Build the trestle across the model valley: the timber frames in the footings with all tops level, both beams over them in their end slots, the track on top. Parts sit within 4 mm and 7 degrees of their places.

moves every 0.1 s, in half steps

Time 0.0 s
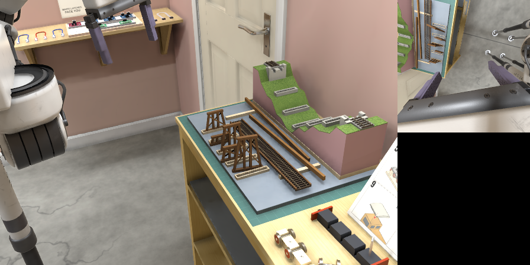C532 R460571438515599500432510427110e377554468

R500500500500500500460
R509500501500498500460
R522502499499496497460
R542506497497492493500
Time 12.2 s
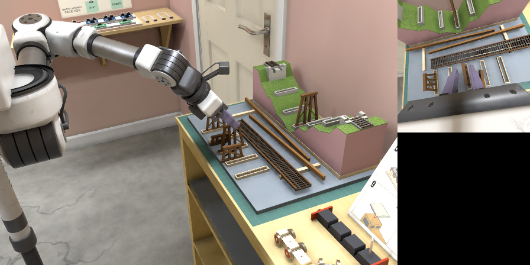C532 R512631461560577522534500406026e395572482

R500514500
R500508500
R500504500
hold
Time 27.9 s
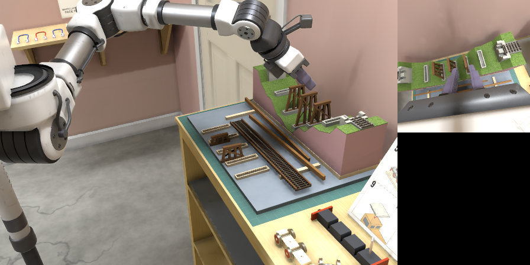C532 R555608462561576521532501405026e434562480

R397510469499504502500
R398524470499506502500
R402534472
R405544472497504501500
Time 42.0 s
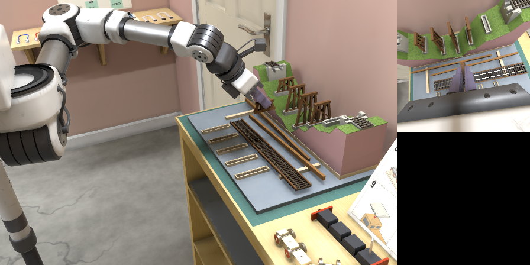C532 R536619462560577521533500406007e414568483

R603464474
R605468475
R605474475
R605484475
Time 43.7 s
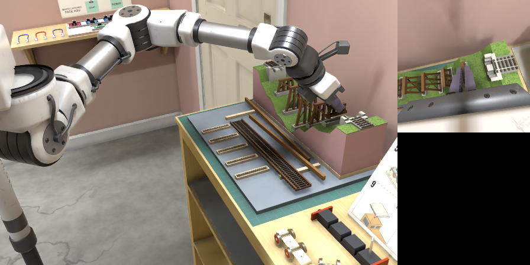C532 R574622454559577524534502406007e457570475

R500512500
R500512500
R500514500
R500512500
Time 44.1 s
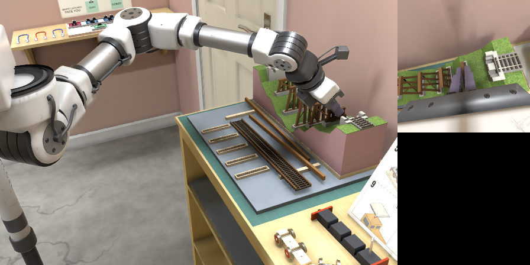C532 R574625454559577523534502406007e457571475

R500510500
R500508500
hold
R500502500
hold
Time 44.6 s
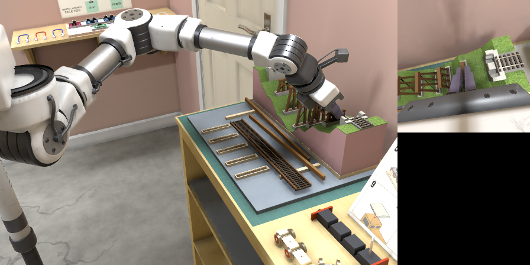C532 R574626453559577523534502406007e457572475

hold
R499500502500500500505
hold
hold
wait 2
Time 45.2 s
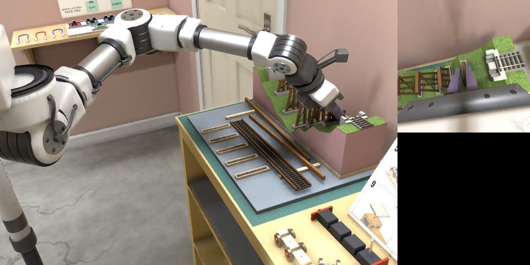C532 R574626454559577523534502406012e457572475

hold
R501498498500500500514
R501490498
R500480500500498500488
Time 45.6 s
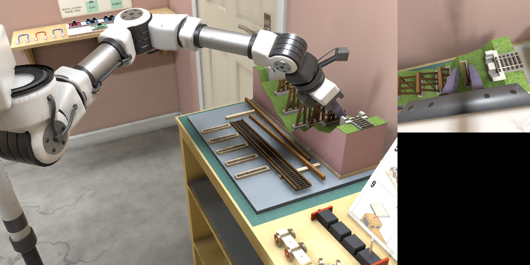C532 R574625454559577524534502406026e457572475

R498466503500494500500
R494454506498488499500
R484454518498478499500e493464493
R474460531499468497500
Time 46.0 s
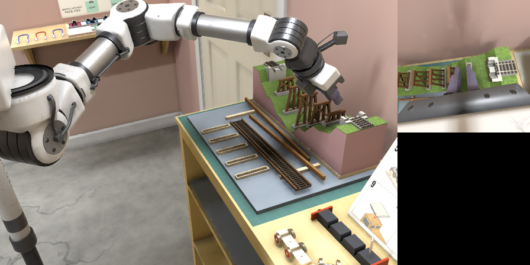C532 R572616457556577530546501411014e456567474

R468472537498462496500
R464482539497462498500
R463492541497462498500
R464496539498462499500
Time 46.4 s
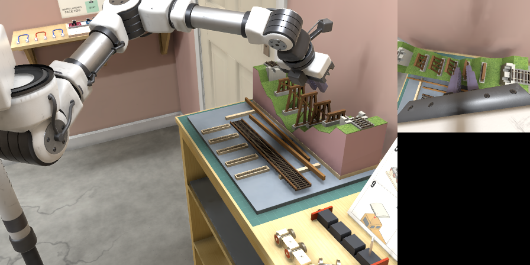C532 R564612465547577543569498428014e453562474

R464502539498462499500e496514507
R463504541497462498500e495526511
R463510541497462498500e495516509
R464510539499462497500
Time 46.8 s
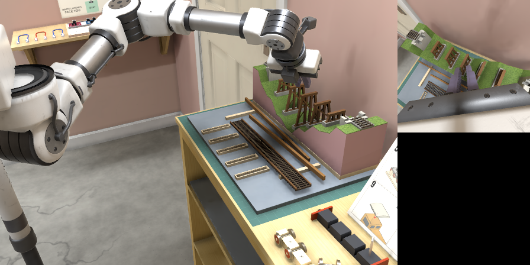C532 R556613473535577554586496450014e452565475

R462514538499462497500
R462516538497462498500
R464520539497462498500
R465522537497462498500
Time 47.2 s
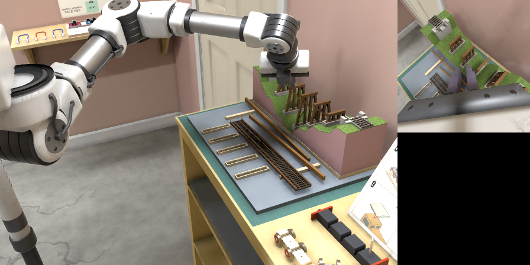C532 R548617481520577560597493476014e451565476

R466526536497464498500
R467530534498464499500
R467536534498462499500e506506499
R468542532497462498500e507510500
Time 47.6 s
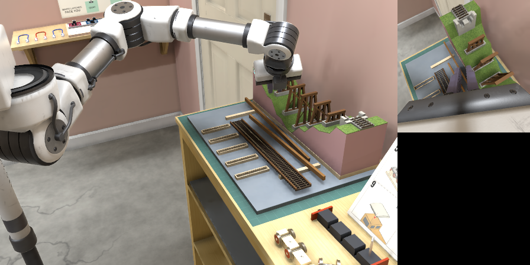C532 R541624489504578562600491504014e452568476

R472550530498462496500
R476558527498464496500
R486560519498468499500
R492556514498474499500
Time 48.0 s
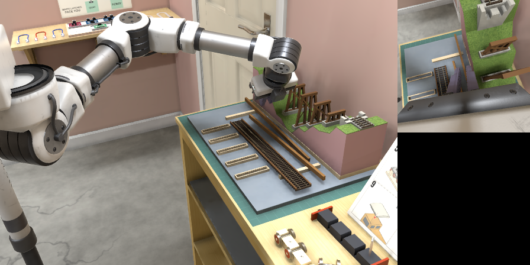C532 R537636494490579560595490529014e454574477

R497542508498484499500
R500528504
R502518501
R502510501
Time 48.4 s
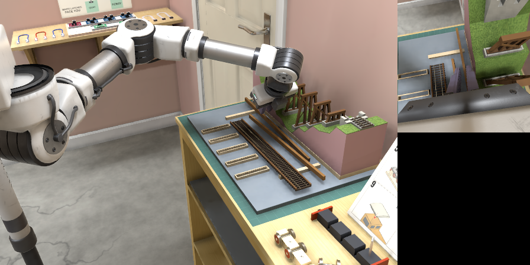C532 R537642495488580559594490534014e457578477

R500506500
R500504500
hold
hold
hold
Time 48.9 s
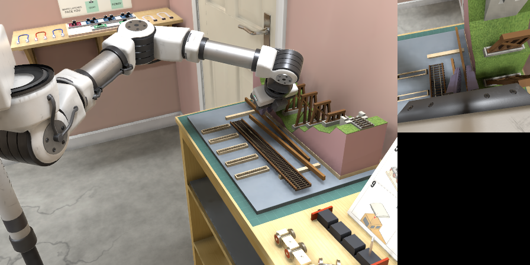C532 R537642495488580559594490534014e457579477

R500506500
R500512500502500501500
R500518500
R502520501
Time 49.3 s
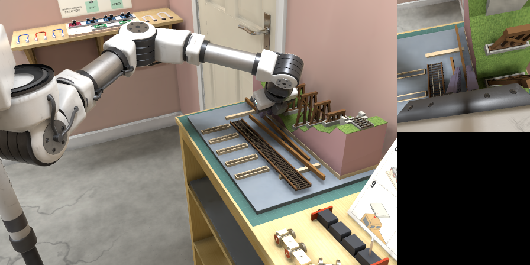C532 R537645495487579560594490534014e457580476

R502520501
R502516501
R502512501
hold
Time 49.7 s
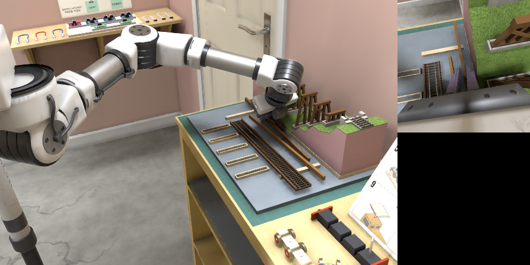C532 R537648495487579560594490533014e458582476

R500504500
R500502500500500500486
hold
hold
hold
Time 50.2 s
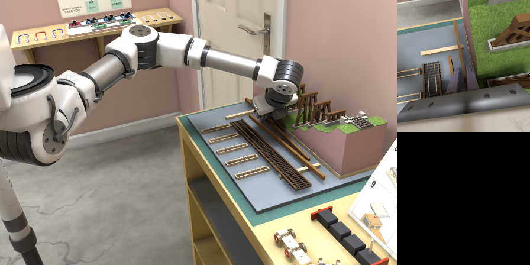C532 R537649495487579560594490533014e458582476

hold
hold
hold
hold
R498490499
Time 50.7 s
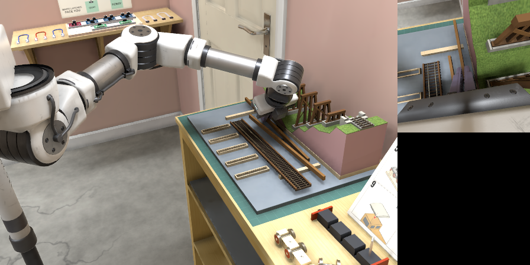C532 R537649495487579560594490533005e458582476

R498480499
R497464498
R496448495
R496426495
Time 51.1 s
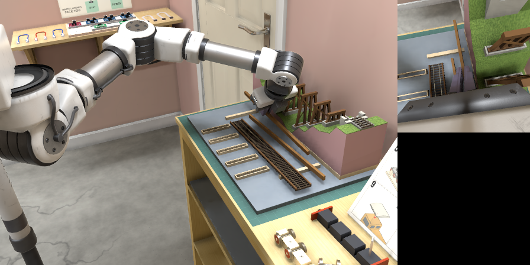C532 R536641495487579560594490533005e457578476

R494410494499500502500
R497400493
R500396493497498501500
R504394493496498502500
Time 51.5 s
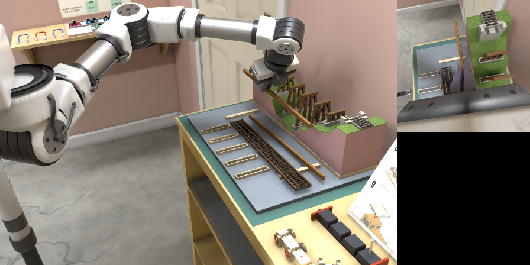C532 R536621493487580559594490534005e455568475

R507394493498500503500
R514394492
R520394494499500502500
R529398495496500502500
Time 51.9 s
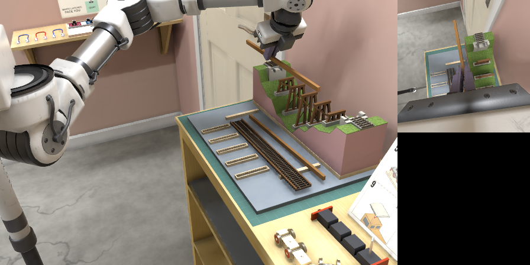C532 R539598492485580558594493534005e458557469

R538406495496500502500
R550424498498500503500
R559450499498500503500
R564494499498500503500
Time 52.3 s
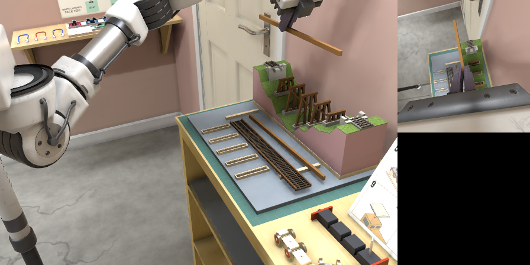C532 R549581491483582555594496535005e471553458

R560538502498500503500
R550574503
R538594503499500502500
R524602503
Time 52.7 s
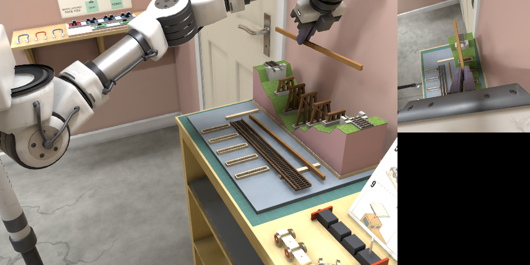C532 R560594491481582554594499535005e482561451

R515598502497500501500
R508582503
R503562499
R500542500
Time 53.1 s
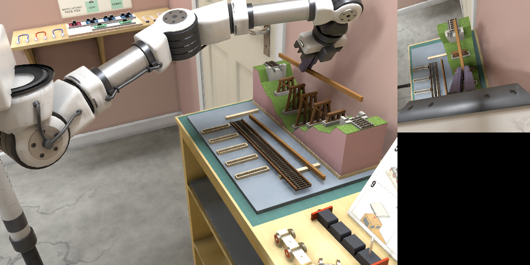C532 R562612492480583553594500535005e483570454

R500526500
R500516500
R500510500
R500506500
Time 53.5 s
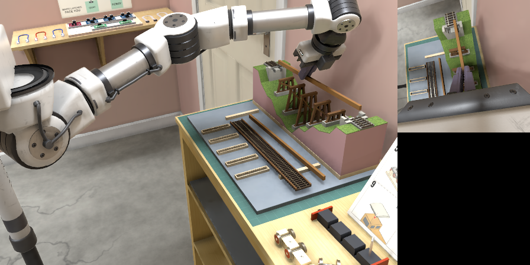C532 R562616492481583553594500535005e483572455

hold
R500502500
hold
hold
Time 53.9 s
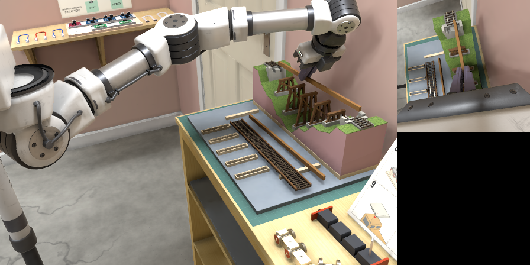C532 R562617492481583553594500535005e483572455

hold
R500504500
R502508501
R502512501
R500514500
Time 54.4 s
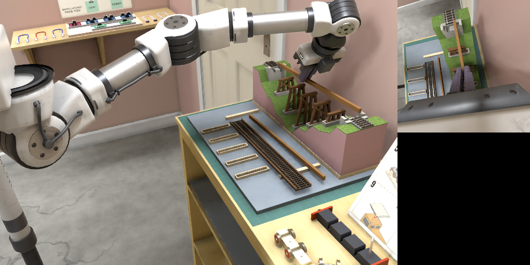C532 R562618492481583553594500535005e483573455

R500514500
R499512502
R499510502502500501500
R498510499504500500500
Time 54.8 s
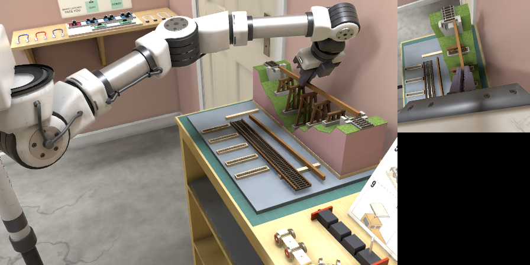C532 R562621492481583553594500535005e483574456

R500510500503500502500
R500506500
R500504500
hold
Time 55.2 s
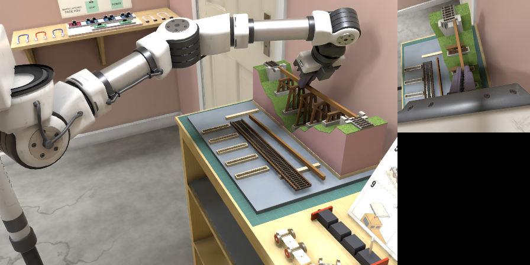C532 R562622492480581555594500535005e483574455

hold
R500502500499500502516
hold
hold
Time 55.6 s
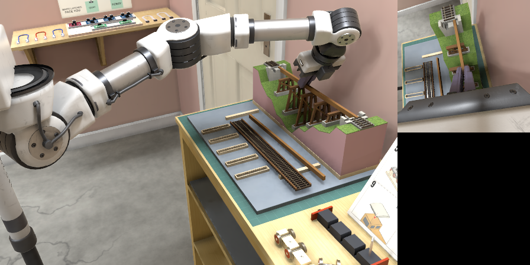C532 R562622492479581555594501535005e484574455

hold
hold
hold
R500494500
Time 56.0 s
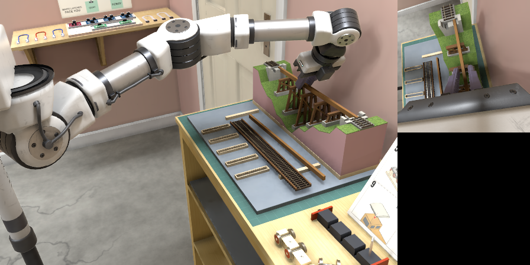C532 R562622492479581554594501535021e484575455

R500486500
R499474497501500498491
R494462494
R479468485502500501500
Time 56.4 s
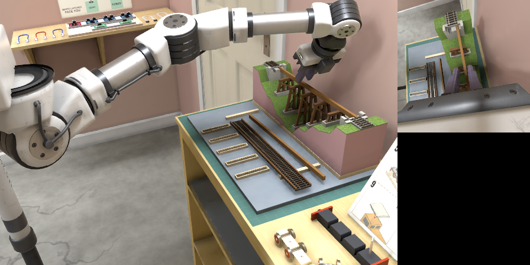C532 R561616491480581555594500535013e483572455

R457486467503498502500
R438514452505498503500
R429540444506498501500e449482541
R429562444506498501500e458490533
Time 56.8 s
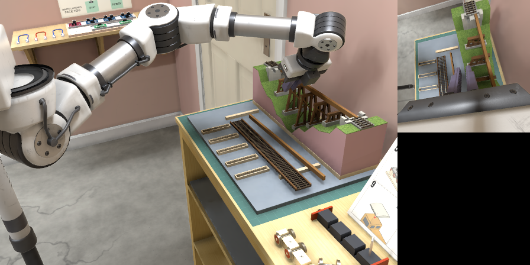C532 R548621481478578558594499535012e473568463

R435578448503498502500e471490520
R452582459502498504500e486502510
R471576475e501518506
R485562486
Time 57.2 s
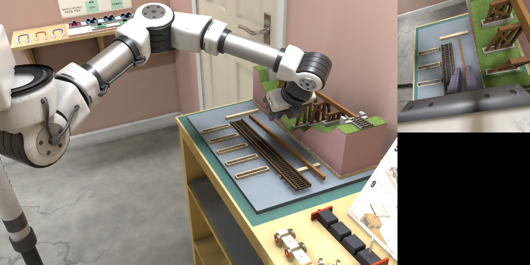C532 R539637473477577560593500536012e470568466

R494542494500498500500
R499526497
R500514500
R500508500
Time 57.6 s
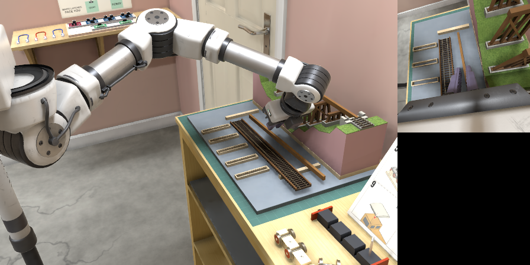C532 R539642473476577560593500537012e471571466

R500506500
hold
hold
hold
R500506500
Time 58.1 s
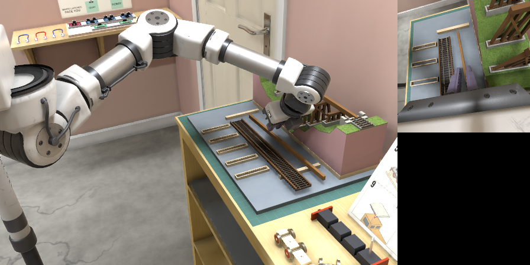C532 R539643473476577560593500537012e471572467

R500512500
R500518500
R500522500
R500522500
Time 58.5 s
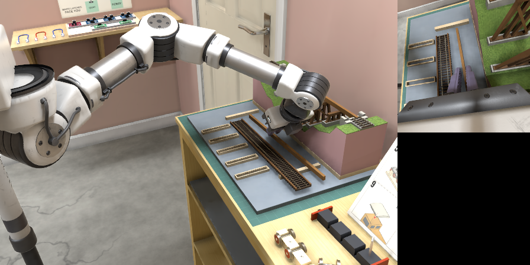C532 R538647473476577560593500537012e471574467

R501518498
R501512498
R500508500
hold
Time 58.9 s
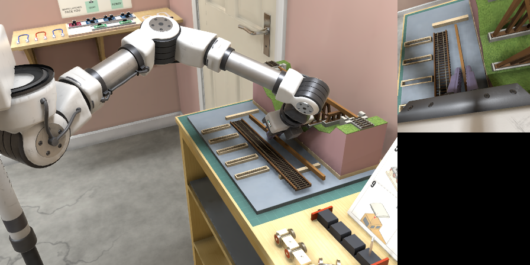C532 R539649472476577560593500537012e472575467

hold
R500498500500500500488
hold
R500500500
hold
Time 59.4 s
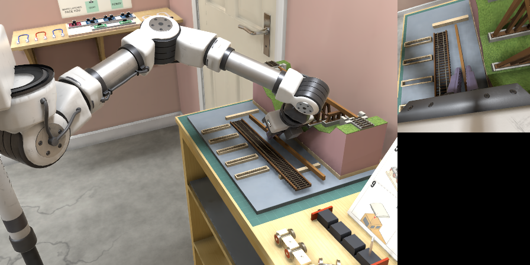C532 R539649473476577560593500537012e472575467

hold
hold
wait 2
R500492500
R500480500
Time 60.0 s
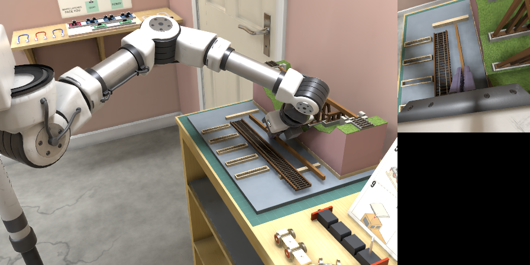C532 R539649473476577560593500537005e472575467

R500464500
R501450503
R503430507
R506414509
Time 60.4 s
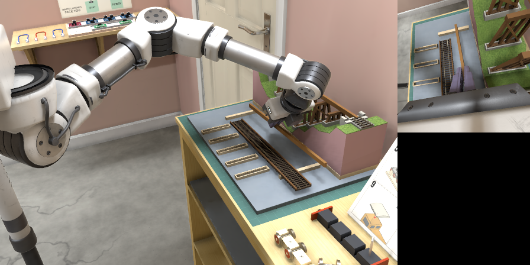C532 R539638473476577560593500537005e470569466

R514404516
R521402523502502501500
R533408530
R544418539
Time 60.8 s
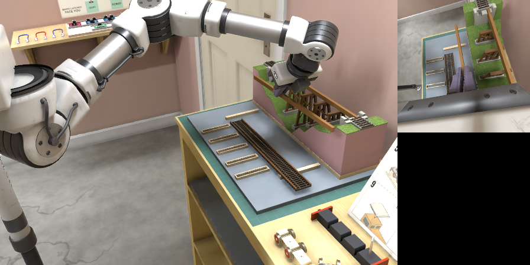C532 R544618478476577560593500536005e470561463

R555442548500502500500
R559470553
R549502542503502499500
R533526527
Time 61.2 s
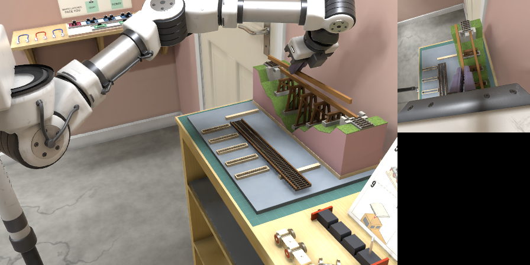C532 R555610488476576560593501536005e478562456

R515532514
R504526505
R502516501
R500510500
